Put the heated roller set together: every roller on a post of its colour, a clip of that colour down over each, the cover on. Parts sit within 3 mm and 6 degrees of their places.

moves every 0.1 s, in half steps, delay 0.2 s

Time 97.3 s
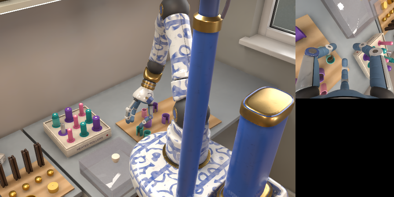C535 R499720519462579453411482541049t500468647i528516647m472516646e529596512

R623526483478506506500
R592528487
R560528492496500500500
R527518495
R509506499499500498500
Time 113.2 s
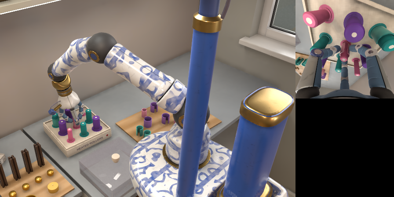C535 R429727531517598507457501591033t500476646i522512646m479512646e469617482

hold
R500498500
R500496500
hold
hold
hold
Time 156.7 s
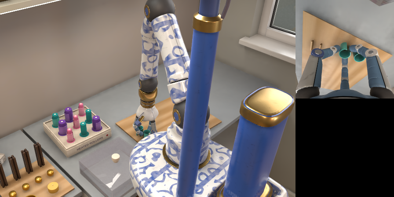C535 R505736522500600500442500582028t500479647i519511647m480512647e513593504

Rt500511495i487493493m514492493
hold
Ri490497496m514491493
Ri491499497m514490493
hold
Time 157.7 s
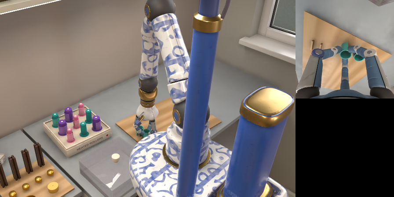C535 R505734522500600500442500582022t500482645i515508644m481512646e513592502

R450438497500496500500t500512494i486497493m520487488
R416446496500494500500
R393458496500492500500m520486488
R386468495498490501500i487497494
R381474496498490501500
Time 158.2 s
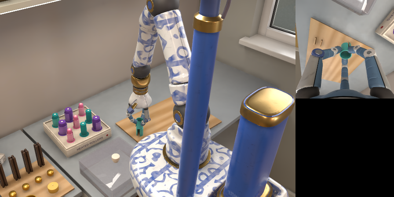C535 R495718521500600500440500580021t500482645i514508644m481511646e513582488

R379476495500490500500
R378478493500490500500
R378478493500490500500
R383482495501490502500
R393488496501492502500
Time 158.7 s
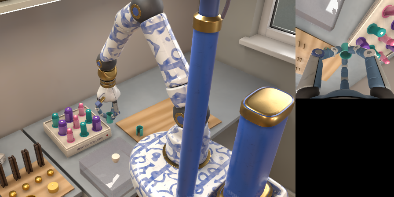C535 R464711520501600500433501575021t500482645i514508644m480511646e501585483

R421498496
R450508497499498503500
R476508498t499511495i487498495m521486487
hold
hold
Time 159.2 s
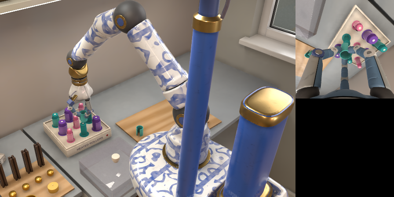C535 R439709518500600500429501571021t500482645i514508644m480511646e489592483

hold
R503522501506500499500
R504548500510500497500
R503570498508500498500
R502578499
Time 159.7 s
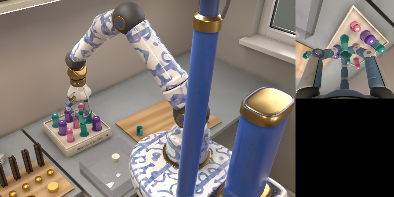C535 R439713518501600502429499571021t500482645i514509644m480510646e487594482

R500568500t499511495i488498495m521488488
R504556502t500513494i488493494m520491490
R502540503
Rt500510496i489494495m515492493
R503508501t500503498i496499499m505497498
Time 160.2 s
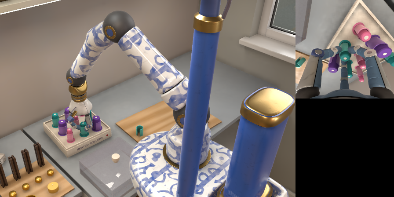C535 R439727518501600505429497570022t500482645i514508643m480510646e481601484

R501504502t500499500i500502501m499499500
R501502502t500499500i500502501m498500500
Rt500498500i501502501m498500500
Rt500498500i501502501m498500500
Rt500493500i505505501m495503500
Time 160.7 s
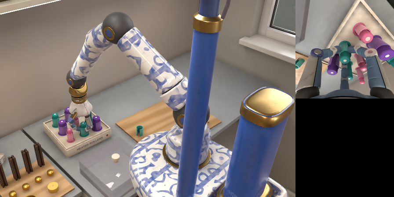C535 R439727518501600505429497571025t500480645i516508643m478511646e481601484

R501500502t500492501i509507502m495504500
Rt500493501i511508503m497503500
R500494500t500496501i507504502
R502472499t500498501m500501501
R503446498t500500501i499499501m502500501
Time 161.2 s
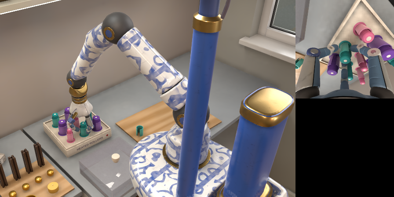C535 R439728518501600505429498571042t500472646i525515646m473514646e481601485

R509432499498500501500t500503499i496497499m504498499
R520432502t500501500i499499500m502500500
R554456510497504499500
R590482519497508499500
R614510524497510499500m499500500
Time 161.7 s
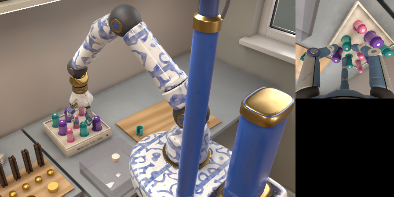C535 R441715518501600504429497570039t500472646i524514646m476514646e488593482

R625526524497512499500
R628534524496512500500
R628538524496512500500
R626540525497512499500
R615540523497510499500
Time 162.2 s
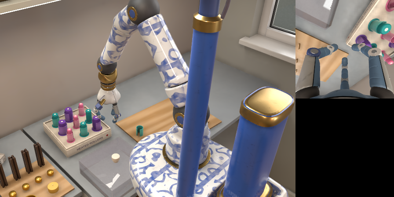C535 R474718525500600501437499577041t500471647i525515646m475514646e504587489

R588538515500506500500
R557534510500504500500
R525520504
R508508502
hold
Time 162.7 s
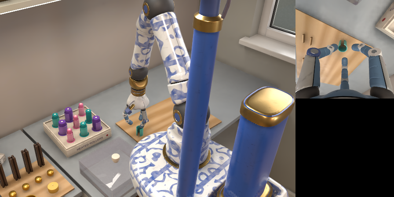C535 R497728529499600500442500582041t500471647i525515646m475514646e512590499

hold
R498520501
R497538502t500503500i499499500m502499500
R498538501t500505500i494496500m504498500
R500528500i492495500
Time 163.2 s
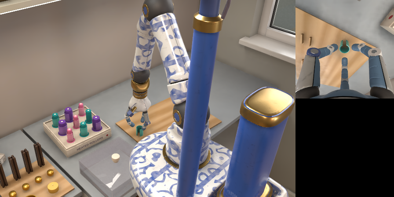C535 R497732530500600500442500582041t500472647i525514646m475514646e510593502

R500516500t500505500i497498500m504498500
Rt500505500i496498500m504498500
Rm504498500
Rt500501500i499500500m501499500
Rt500506497i493496496m508495496
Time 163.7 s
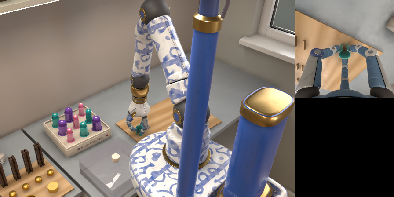C535 R497736530500600500442500582029t500479647i519511647m480512647e509596505

Rt500512494i485491492m515491492
Rt500516492i481489489m520488488
Rm519488489
hold
hold
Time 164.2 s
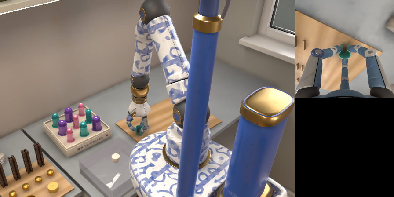C535 R497736530500600500442500582025t500480646i518510645m481511646e509596505

R500478500
R496454500501504497500
R475436505502510499500
R450428509500518500500
R423434515498524501500
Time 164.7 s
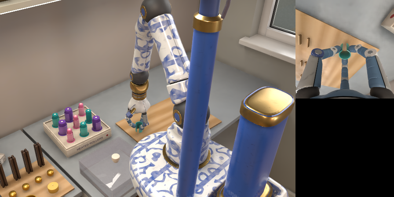C535 R495728530500600501445500583025t500480646i518510645m481511646e509590499

R406444518500528500500
R392456522500532500500
R389464524500532500500
R389470524500530500500
R388472522500530500500
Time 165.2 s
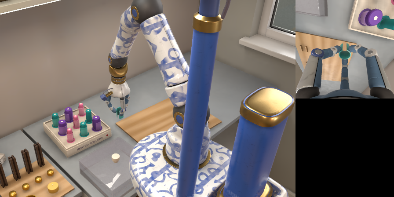C535 R470714535501600500468500595025t500480646i518510645m481511646e500589489

R392476522501528502500
R400480519501524502500
R426492516501514502500
R452504510501506502500
R478506506
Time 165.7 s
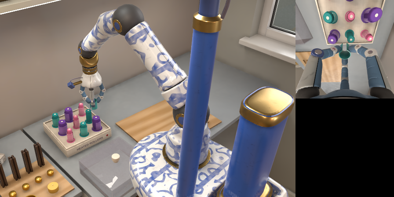C535 R444708540501600500490500600025t500480646i518510645m481511646e487598489

R494502501
hold
hold
R500528500502500503500
R502556499
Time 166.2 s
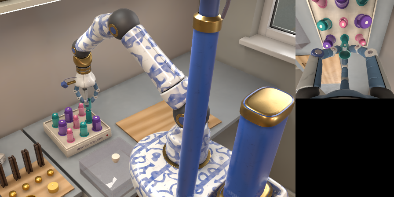C535 R441709541500600500491500600025t500480646i518510645m481511646e485600489

R503574501500500504500
R501576502
R500566500
R500548500
R500526500
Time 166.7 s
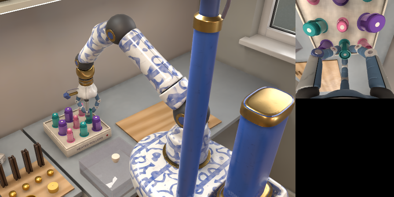C535 R441726541498600501491499600025t500481645i518510645m481511645e481608494

Rt500510495i486493493m514492493
R500508500t500504499i495498499m505497499
R500504500t500499500i501500500m500500501
R500502500t500499500i501501500m499501500
R500500500t500498500i502501500m499501500
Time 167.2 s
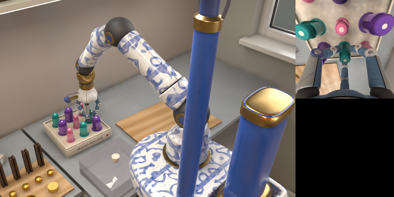C535 R441728541498600501491499600027t500479646i518510646m480511646e481609494

Rt500498500i502501500m498501500
Rt500493500i505503500m495503500
Rt500492501i506504501m493504501
Rt500494501m495503501
R500496500t500497501m498501501
R500482500
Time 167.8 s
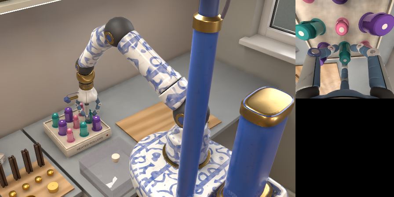C535 R441728541498600501491499600041t500472646i524514646m475515646e481609494

R502466499
R502446499
R500434500
R500440500
R500456500
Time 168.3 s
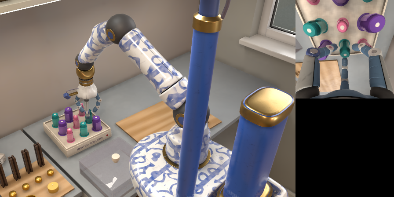C535 R441719541497600501491499600044t500470647i526515646m474515647e484603492

R500478500
hold
hold
hold
hold
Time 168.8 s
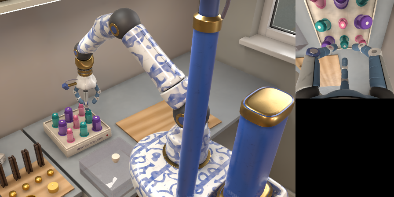C535 R441712541498600501491499600044t500470647i526515646m474515647e486600490

B497498500
B487494500
R503498501 B477489500
B474487500
B481489500
hold
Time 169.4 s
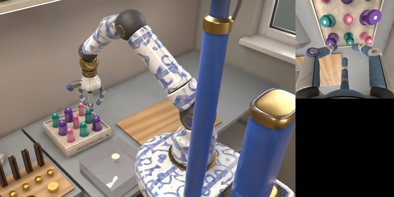C535 R448712538498600501491499600044t500470647i526515646m474515647e491600488

hold
hold
hold
R502498499
hold
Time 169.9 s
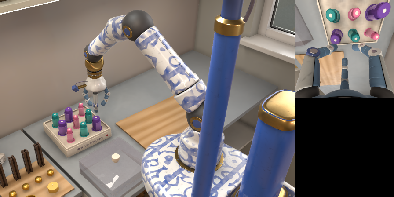C535 R451712538498600501491499600044t500470647i526515646m474515647e496600487

hold
hold
R509500481
R517500458
R527498428
R536498407
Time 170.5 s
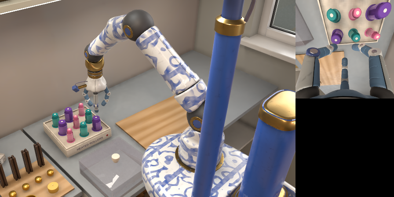C535 R452712535498600501491499600044t500470647i526515646m474515647e497597484

R540498395499500498500
R543498391
R543498389
R543498389498500497500
R542498390
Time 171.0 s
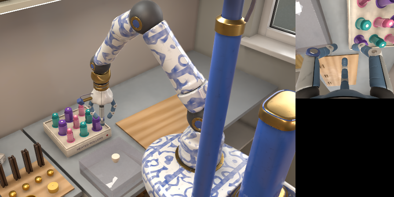C535 R462711509498600501491498600044t500470647i526515646m474515647e505585470

R542500390
R541502392
R537506402496500498500
R527512428
R518516455
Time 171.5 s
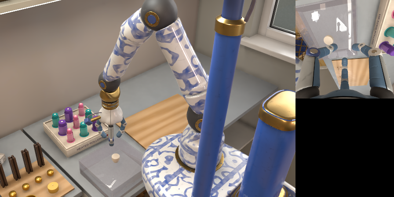C535 R472711483499600501491499600044t500470647i526515646m474515647e511579459

R508510479
hold
hold
R500500500
R500504500
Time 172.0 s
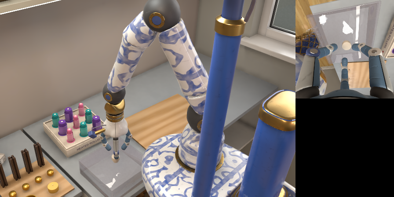C535 R477714471500600500491500600044t500470647i526515646m474515647e512578455

R495520503
R491538508t500503500i498499500m503498500
R492544507t500509500i493496500m508496500
R498538504t500512500i490494500m511494500
R500520500t500504500i497498500m503499500
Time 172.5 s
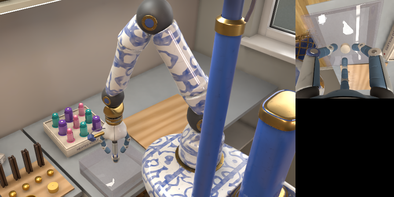C535 R476719472500600500491500600042t500471647i525515646m475514647e507581456

Rt500507497i491495496m510494496
Rt500513494i484491491m518489490
Rt500518491i478487487m524486486
Rt500515493i482490490m520488488
hold
R500494500
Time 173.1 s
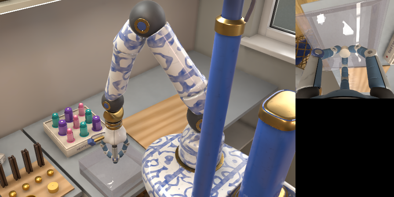C535 R476723472500600500491500600023t500481646i517509645m482511646e503584459

R501476502m519488489
R499452505
R489426516
R476410530501502502500t500515493i481490490m521487488
R461414548t500518491i479489487m523486485
R450430564502504499500t500520489i476487485m526484483
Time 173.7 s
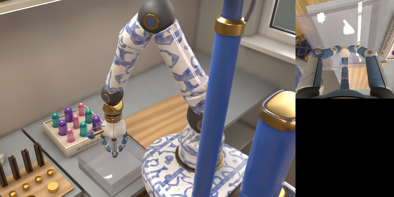C535 R474711475500600500491500600024t500480646i517509645m482511646e514577455

R440446575t500521489i475487484m527484482
R436460580500504500500
R433468584500504500500
R431474585
R431476585501502502500
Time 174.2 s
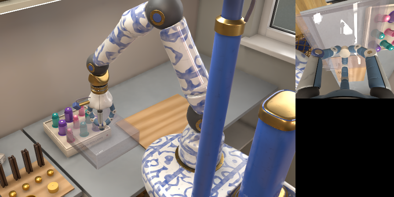C535 R459696493500600500495500600023t500481645i516509645m482511646e510580460

R433478584501504502500
R432478586
R430482586503504501500
R431490585
R437500579501502502500
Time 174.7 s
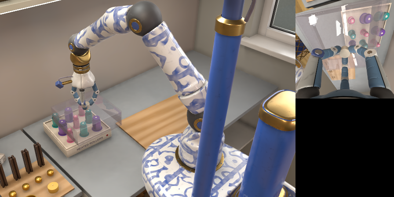C535 R441690516500600499497501600023t500481645i516509645m482511646e497591471

R455516557501502502500
R471526533
R487516513
R497504502
hold
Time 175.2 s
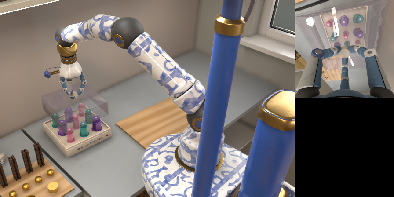C535 R428694531501600500499500600023t500481645i516509645m482511646e488605481

Rt500520489m527483482
hold
hold
R502518499499500498500
R502540499497500495500
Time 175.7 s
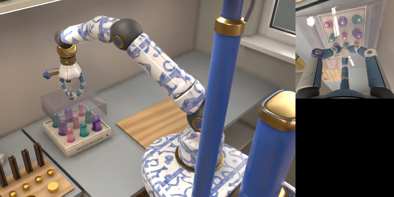C535 R428694531500600500499500600023t500481645i516509645m482511646e488604480

R498550501497500495500
R498548501498500497500
R500544500
R500540500
R498528501
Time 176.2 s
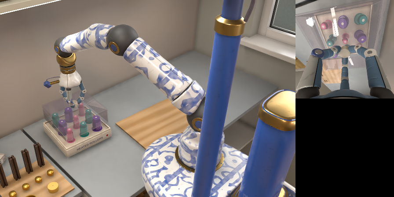C535 R428706531503600498499502600023t500481645i516509645m482511646e484611483

R497512499
R491502501
R484500500
R487500501
R493502500499500503500
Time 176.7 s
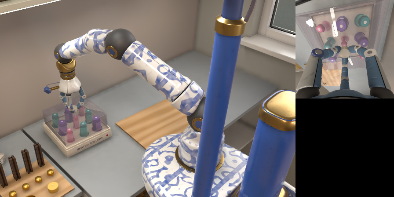C535 R427711531503600498499502600023t500481645i516509645m482511646e483614484

R500508500501500506500
R503512498501500509500
R505512497501500509500
R506510499
R505506497500500504500
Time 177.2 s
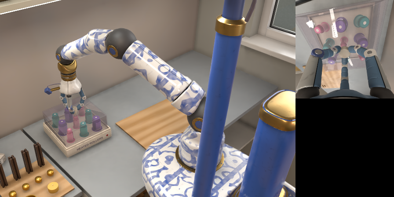C535 R428713531499600499499501600023t500481645i516509645m482510646e484613484

R503504498
R503504498i475488484m527482481
hold
hold
R502500499t500515493i481490489m521486488
R502498499t500505498i493497497m508495497
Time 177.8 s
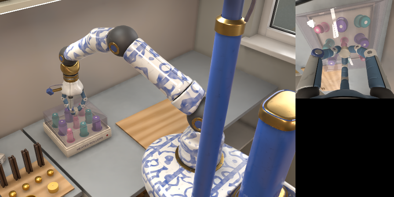C535 R428713531497600499499501600023t500481645i516509645m482510646e485611484

R502496499t500499500i501500500m500501500
R502492499t500499500i501501500m499501500
R502468499t500499500i501501500m499501500
R503440498t500501499i499500499m501499499
R513416487t500497500i502501500m498501500
R525408476t500490500i508505500m492504500
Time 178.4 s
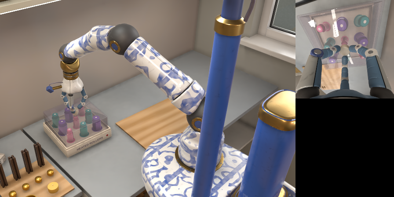C535 R428709530497600499499501600027t500479646i518510646m480512646e485610483

R534426466t500484501i514508501m487507500
R534454466499500498500t500482501i517510501m484509500
R520480479
R508494493t500492500
Rt500497500
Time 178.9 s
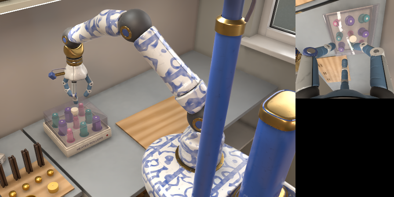C535 R435691523497600499499501600063t500460647i534519646m466520646e495595476

R500500500
hold
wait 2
R499500498
hold
R500500500
